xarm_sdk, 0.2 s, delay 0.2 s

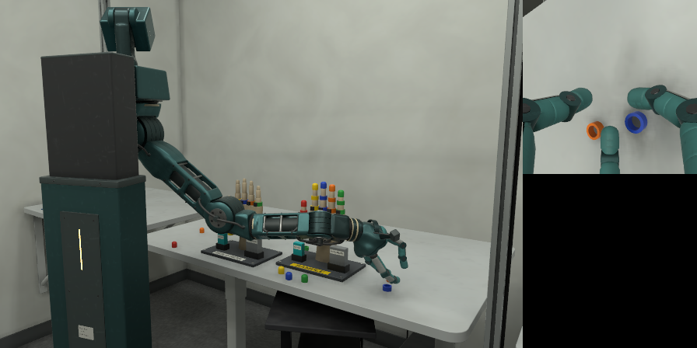R 165 -708 56, 31 -57 -76, -36 67 -64, 38, tips 0 -28 152, 24 14 152, -24 14 152. Base. Camera -947 -744 459, 93 34 -14, 34 -94 0
arm.set_servo_cartesian([165.1, -708.4, 56.0, -139.9, 0.1, -151.5])
arm.set_gripper_position(221)
arm.move_thumb(0.0, -27.5, 152.3)
arm.move_index(23.8, 13.8, 152.2)
arm.move_middle(-23.9, 13.8, 152.2)
base.move(0.0, 0.0, 0.0)

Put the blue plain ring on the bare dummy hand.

arm.set_servo_cartesian([170.7, -696.9, 40.9, -139.9, 0.1, -152.0])
arm.move_index(24.2, 13.3, 152.1)
arm.move_middle(-24.3, 13.3, 152.1)
